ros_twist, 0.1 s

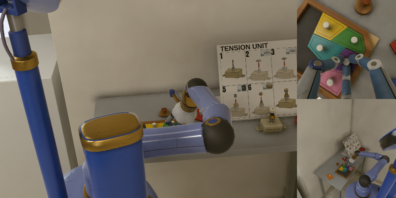R 312 -320 36, 44 14 -89, -18 -95 -24, 11, tips 0 -14 147, 13 7 147, -11 6 146. Camera -951 113 994, 82 -22 -52, -29 -95 -7

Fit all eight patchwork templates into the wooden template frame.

twist: {linear: {x: 0.003, y: 0.000, z: -0.009}, angular: {x: 0.00, y: 0.00, z: 0.00}}
gripper: {position: 0.000}
thumb: {thumb_x: 0.000, thumb_y: 0.000, thumb_z: 0.000}
index: {index_x: 0.000, index_y: 0.000, index_z: 0.000}
middle: {middle_x: 0.000, middle_y: 0.000, middle_z: 0.000}
